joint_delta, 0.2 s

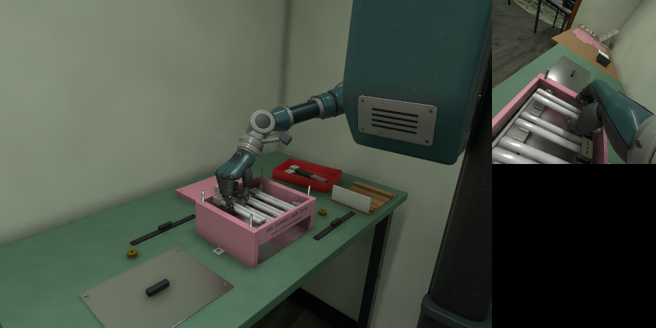R joints 55 44 -85 102 97 -44 -42, 407 2 904, -15 13 -98, 6 99 12, 11, tips 15 28 124, 15 64 125, 7 44 66, -10 40 59, -20 38 54. Torso joints 808. Camera -114 592 1322, 60 -71 -36, -76 -65 3

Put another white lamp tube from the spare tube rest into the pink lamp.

R493496499492498503492489t501508498i501492498m500500501r500500500l501500500
